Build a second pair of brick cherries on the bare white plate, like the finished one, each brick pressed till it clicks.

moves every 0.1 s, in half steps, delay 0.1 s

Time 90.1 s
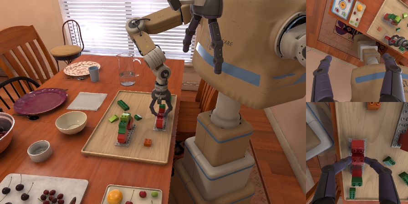C533 R506652457499600500402499518025t500481645i500523646e480559497 L526543372500600500466500594126t500575646i500426647e582468346

R499516498
R503510501
R507504501
R507502501
R504500500
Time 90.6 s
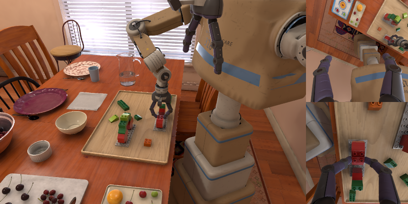C533 R506654457499600500402499518025t500481645i500523646e480561496 L526543371500600500466500594126t500575646i500426647e582468346

R498500501
R496502500
R497508499
R504514498
R504520500
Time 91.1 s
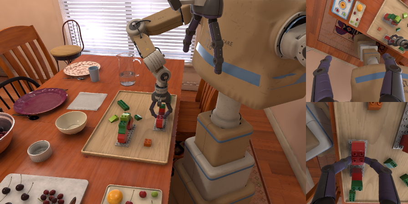C533 R506654457499600500402499518025t500481645i500523646e480561496 L526543372500600500466500594126t500575646i500426647e582468346

R503522501
R503520501t500526487i500461480
hold
hold
R502518499500500500500
R502516499t500519492i500469488
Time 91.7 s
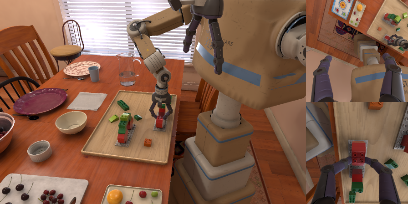C533 R506655457499600500402499518024t500482644i500523645e480561496 L526544371500600500466500594126t500575646i500426647e581468346

R503510501t500507498i500489498
R503506501t500499500i500501500
R502504499t500497500i500503500
R502500499t500496500i500504500
R503494501t500485501i500512501
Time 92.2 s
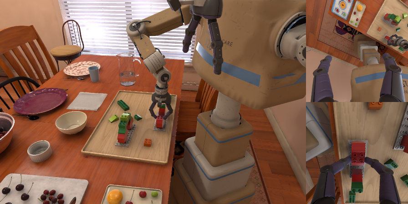C533 R506655457499600500402499518030t500479645i500526646e480561496 L525544371500600500466500594126t500575646i500426647e581468346

R503486501500502500500t500485501i500510501
R501474502500508500500t500490501i500506501
R493464505500514500500
R481458511500522500500e485446511
R467460519500530500500e485436522
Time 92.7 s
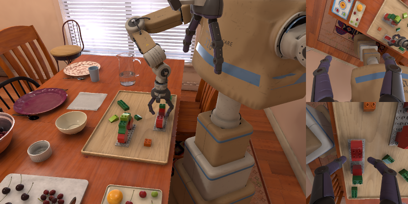C533 R505648458499600500403499526053t500465646i500535647e479558497 L526543371500600500466500594126t500575646i500426647e582468346

R449474528500536500500
R435490537500542500500
R424512541500546500500
R422532540500544500500
R429546537500540500500
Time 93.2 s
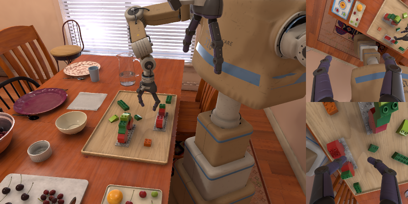C533 R488645466499600500419500559053t500465646i500535647e478548509 L526543372500600500466500594126t500575646i500426647e582468346

R442552532500534500500
R457550523500526500500
R472542516499518503500
R486528508499510503500
R494518502
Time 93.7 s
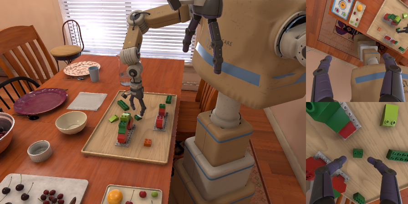C533 R475657473500600500437500578053t500465646i500535647e480554515 L525543372500600500466500594126t500575646i500426647e582468346

R500510500
R502504499
hold
hold
hold
R504520498t500505500i500495500
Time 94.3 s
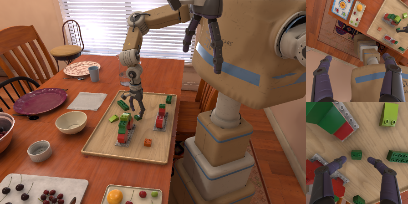C533 R475659473500600500437500578053t500465646i500535647e481556515 L526543372500600500466500594126t500575646i500426647e582468346

R503536497
R501534497t500505500i500495500
R502522499t500505500i500495500
Rt500505500i500495500
R503504501t500505500i500495500
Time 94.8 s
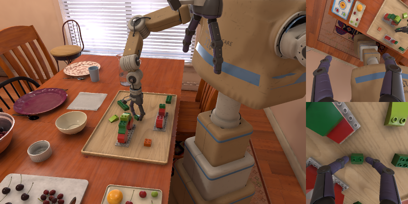C533 R475665473500600500437500578040t500472646i500529647e481559513 L525543372500600500466500594126t500575646i500426647e582468346

Rt500505500i500495500
Rt500505500i500495500
Rt500505500i500495500
Rt500501500i500498500
Rt500510497i500485495
Rt500520491i500470486
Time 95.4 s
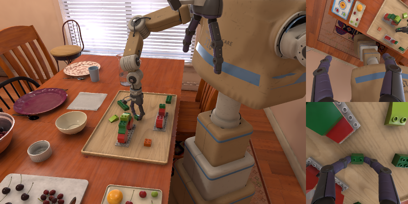C533 R475665473500600500437500578029t500478646i500523647e482560513 L526543372500600500466500594126t500575646i500426647e582468346

R502500499t500528486i500460478
R502494499t500527487
R502486499500504500500
R506474498500516500500
R508464494500528500500
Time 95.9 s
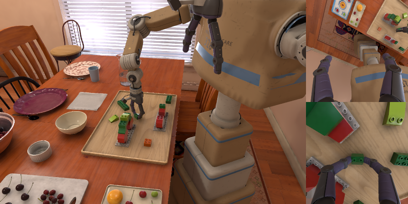C533 R475662473500600500442500581025t500480645i500521646e481558514 L525543372500600500466500594126t500575646i500426647e582468346

R514460492500544500500
R523458488500560500500
R531462482500574500500
R536470478502584499500e494494487
R542476476502590499500e493496479
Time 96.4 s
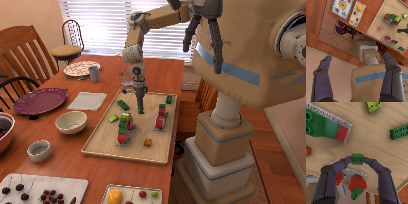C533 R480652470499600500487500599025t500480645i500521646e481556516 L526543372500600500466500594126t500575646i500426647e582468346

R543480473500590500500
R543482473499592498500e493494473
R544484475499590498500e489480464
R544482475500590500500e488476457
R545482472500592500500e488474453
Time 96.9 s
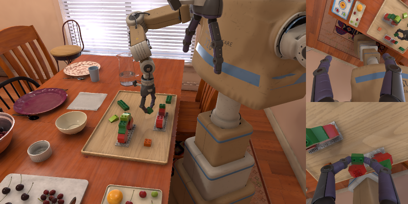C533 R491646463500600500565500576025t500480645i500521646e479554509 L525543372500600500466500594126t500575646i500426647e582468346

R544484475500590500500e490474452
R542486476500588500500e494478450
R537496480499578498500e498488460
R533506481499568498500e502506469
R527512486499554498500
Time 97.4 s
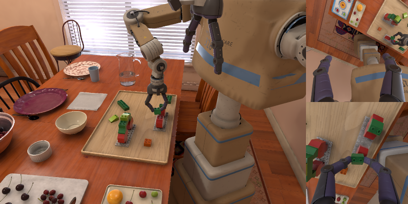C533 R502643456499600500600501508025t500480645i500521646e477550497 L526544371500600500466500594126t500575646i500426647e582468346

R518514490501538497500
R509514496500522500500
R506514499
R503510501500502500500
hold
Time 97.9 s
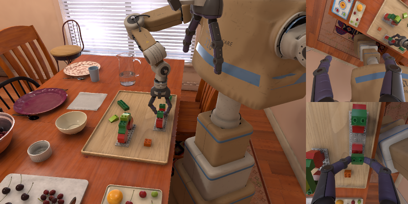C533 R505646455500600500599500484025t500480645i500521646e478554494 L526543371500600500466500594126t500575646i500426647e582468346

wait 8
R501504502
hold
hold
hold
R502504504
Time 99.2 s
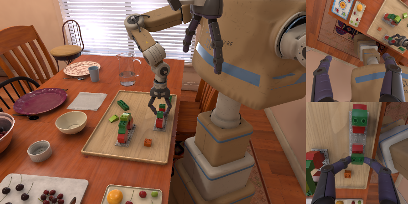C533 R505647455500600500599500484025t500480645i500521646e478555494 L526543371500600500466500594126t500575646i500426647e582468346

R501510506502502499500
R500514504
R500516500
R503510501
R507506501
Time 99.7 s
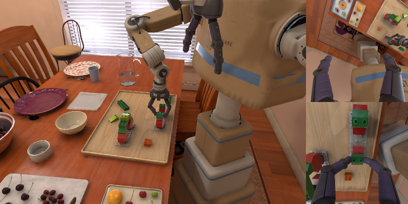C533 R504649456501600501598499483025t500480645i500521646e479556494 L526543372500600500466500594126t500575646i500426647e582468346

R508506503
R504504505
R499502503
R497504499
R497510499
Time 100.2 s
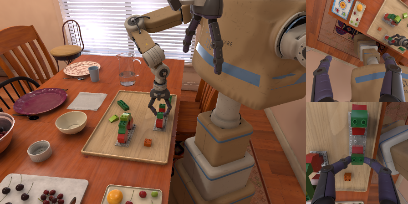C533 R505649456501600501598499483025t500480645i500521646e479556495 L526543371500600500466500594126t500575646i500426647e582468346

R502516499
R502522499
R500524500
hold
hold
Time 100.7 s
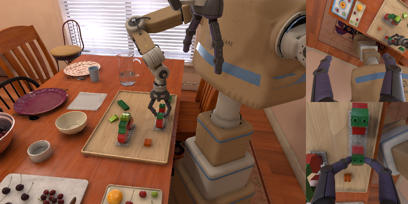C533 R505650456501600501599499483024t500481644i500522645e479557495 L526543371500600500466500594126t500575646i500426647e581468346

hold
R503512501t500513495i500478493
R503506501t500499500i500499500
R502504499t500498500i500502500
R502502499t500496500i500503500
R503494501t500489501i500510501
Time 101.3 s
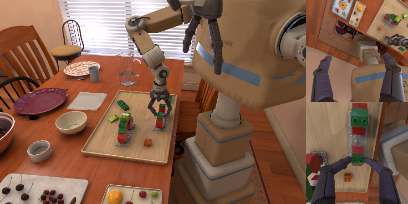C533 R505650456501600501598499483028t500479644i500524646e479557495 L525544371500600500466500594126t500575646i500426647e581468346

R501484502501498502500t500486501i500512501
R497474503501494502500t500490501i500509501
R494466507500490500500i500503500e490454502
R482466519500484500500e487436514
R466472532500478500500
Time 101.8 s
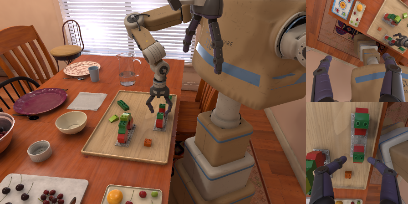C533 R504644456500600501599500487053t500465646i500535646e478552495 L526543371500600500466500594126t500575646i500426647e582468346

R449484548500474500500
R435498561500470500500
R423516570500468500500
R416526578500466500500
R413530581500466500500
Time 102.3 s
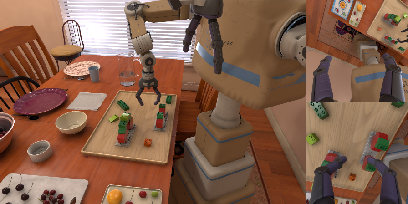C533 R488642470500600501599500512052t500465646i500534646e478544513 L526543372500600500466500594126t500575646i500426647e582468346

R414530578500466500500
R414532578499466503500
R416532578499468503500
R423534570501470502500
R432536560501472502500
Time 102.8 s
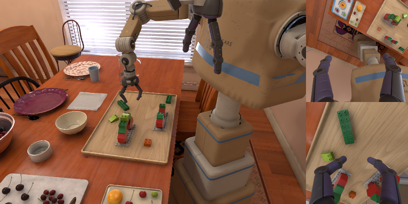C533 R465650491501600500591500541052t500465646i500534646e483545528 L525543372500600500466500594126t500575646i500426647e582468346

R449532544499480503500
R466528532501486502500
R482522519501492502500
R494516507501496502500
R499508503
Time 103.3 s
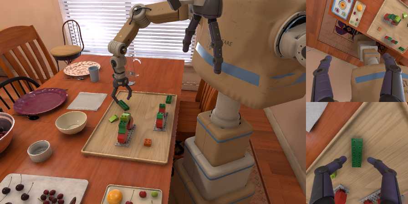C533 R452658503501600500583500556052t500465646i500534646e483549526 L525543372500600500466500594126t500575646i500426647e582468346

hold
R502502499
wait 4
R504500498
hold
R503500497
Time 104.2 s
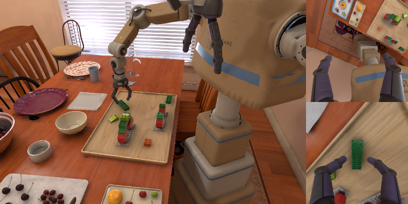C533 R451659503500600500583500556052t500465646i500534646e483550525 L525543372500600500466500594126t500575646i500426647e582468346

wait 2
R502500499
R502502499t500505500i500495500
R502516499
R503532497
R503532497t500504500i500495500
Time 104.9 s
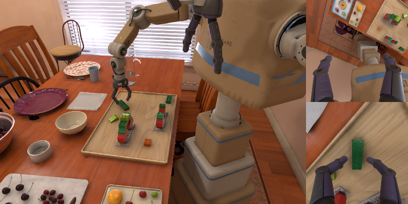C533 R451660503500600500583500556046t500469646i500531646e483551524 L526543372500600500466500594126t500575646i500426647e582468346

R501522497t500504500i500495500
R502512499t500504500
Rt500504500i500495500
Rt500504500i500496500
Rt500504500i500496500
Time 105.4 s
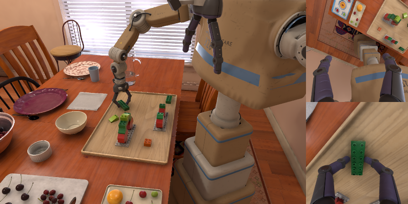C533 R451665503500600500583500556034t500474646i500525646e483554522 L525543372500600500466500594126t500575646i500426647e582468346

Rt500504500i500496500
Rt500499500i500499500
Rt500509497i500484495
Rt500520492i500470487
R502498499t500528487i500462479
R504492498i500464480
R506484498500502500500i500462480
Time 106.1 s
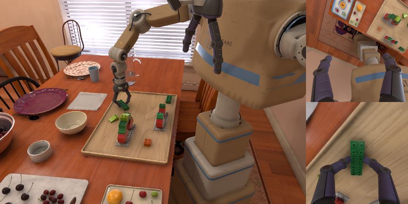C533 R451665503500600500583500556025t500479645i500520646e483554522 L525543372500600500466500594126t500575646i500426647e582468346

R516476491500506500500t500527488
R531468480500512500500
R549458468500520500500
R565454459500528500500
R580454448500532500500
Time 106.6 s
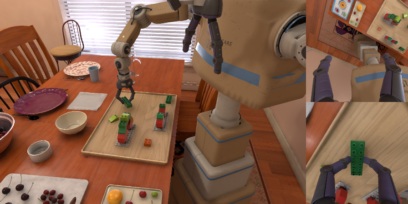C533 R459656498499600500589500546025t500479645i500521646e484549527 L525543372500600500466500594126t500575646i500426647e582468346

R595456437500536500500
R602460432499538498500
R605460431499540498500
R606464433501540497500
R602466434501540497500e473496427
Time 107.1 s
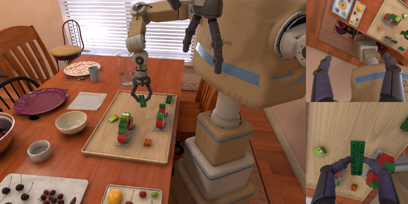C533 R485644481499600500599501513025t500479645i500521646e483547527 L526543372500600500466500594126t500575646i500426647e582468346

R590478442499536498500e476498419
R578488449499532498500
R560500463501524497500
R545506474501518497500e493502442
R524512485e494492466
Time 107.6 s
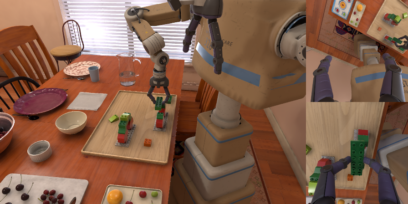C533 R505640468500600500599501485025t500479645i500521646e478549507 L526543371500600500466500594126t500575646i500426647e581468346

R510514493499504498500e497490484
Re501496497
hold
R503502501
hold
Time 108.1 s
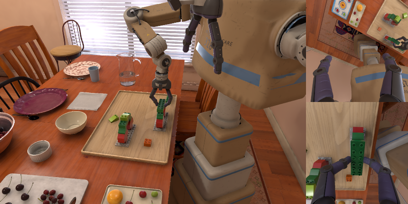C533 R507642466500600500598500482025t500479645i500521646e477548502 L526543372500600500466500594126t500575646i500426647e581468346

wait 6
R500504500
hold
R503502501
hold
R503502501501500502500
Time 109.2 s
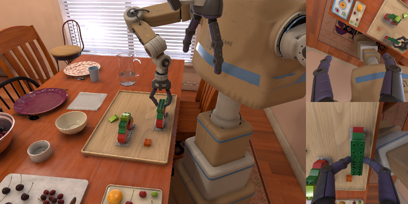C533 R507642466500600500598500482025t500479645i500521646e477549503 L526543372500600500466500594126t500575646i500426647e581468346

R503512501
R505520502
R500514500
R496504500
R497504497
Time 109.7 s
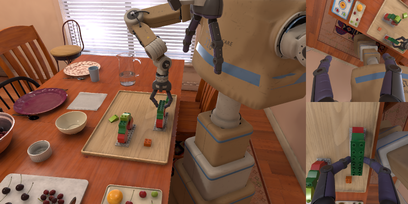C533 R507644466500600500598500482025t500479645i500521646e478550503 L526543371500600500466500594126t500575646i500426647e581468346

R498504496
R504502498
R504504500
R503510501
R501516502
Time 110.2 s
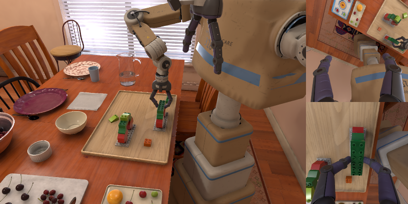C533 R507644466500600500598500482025t500479645i500521646e478551502 L525543372500600500466500594126t500575646i500426647e581468346

R501522502
R501522502
R501522502
hold
hold
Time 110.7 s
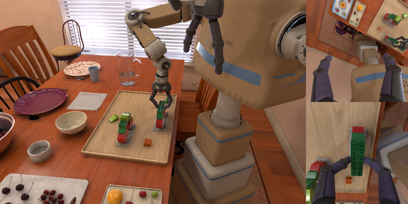C533 R507645466500600500598500482024t500480645i500521645e478552503 L526543371500600500466500594126t500575646i500426647e581468346

hold
R503512501t500520492i500470487
R503506501t500507498i500489497
R503504501t500499500i500501500
R503502501t500497500i500502500
R503496501500498500500t500495500i500504500
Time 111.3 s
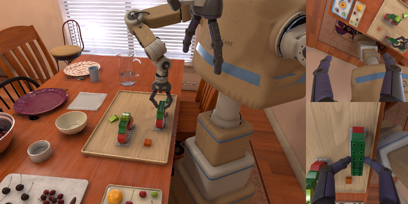C533 R507645466500600500598500482027t500479645i500522645e478551503 L525544371500600500466500594126t500575646i500426647e581468346

R503486501500494500500t500487501i500512501
R498474501500484500500i500512501
R494466501500474500500i500508501
R481466502500458500500
R466470502500442500500
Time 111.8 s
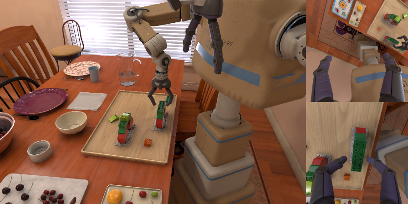C533 R506640467500600500600500493052t500466646i500534647e477547503 L526543372500600500466500594126t500575646i500426647e582468346

R450486504500430500500e501462528
R437502505500420500500
R424518506500414500500
R414528509501412502500
R411532510501412502500
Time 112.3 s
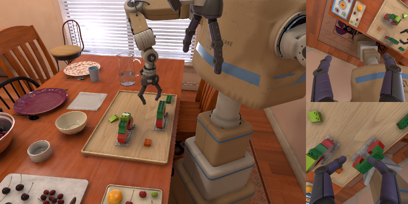C533 R491637468501600500582499557053t500465646i500535647e477541511 L526543372500600500466500594126t500575646i500426647e581468346

R410532508499410503500
R412534508498412501500
R411532506499410503500
R412532508499410503500
R414534509501412502500
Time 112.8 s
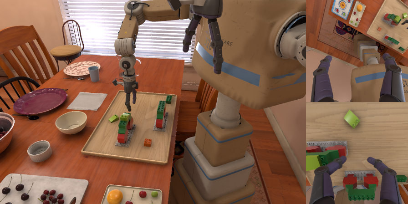C533 R466646470501600500516500599053t500465646i500535647e477542510 L525543372500600500466500594126t500575646i500426647e582468346

R424536506501424502500e498528460
R433536505499434503500e502534464
R450534504499448503500
R465530504501462502500
R481524502501478502500
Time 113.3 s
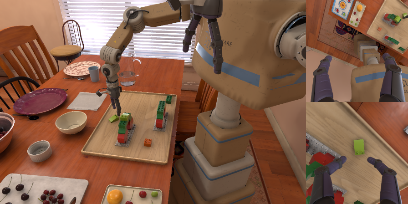C533 R446655472501600500451501587053t500465646i500535647e477549500 L525543372500600500466500594126t500575646i500426647e582468346

R492518501499490503500
hold
hold
hold
hold
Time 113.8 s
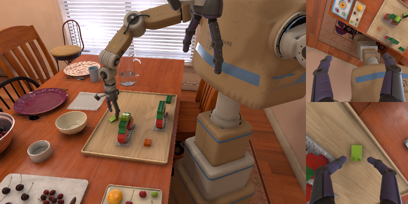C533 R443659472500600500442500582053t500465646i500535647e478552496 L526543372500600500466500594126t500575646i500426647e582468346

hold
R503518497t500505500i500495500
R503534497
R504536498t500505500i500495500
R502524499t500505500i500495500
Rt500505500i500495500
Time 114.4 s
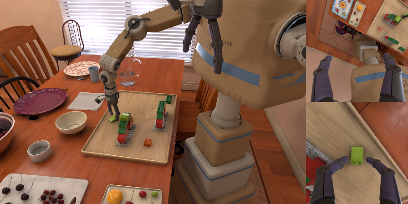C533 R444664472500600500442500582044t500469646i500530647e479557494 L526543372500600500466500594126t500575646i500426647e582468346

R502504499t500505500i500495500
Rt500505500i500495500
Rt500505500i500495500
Rt500505500i500495500
Rt500501500i500498500
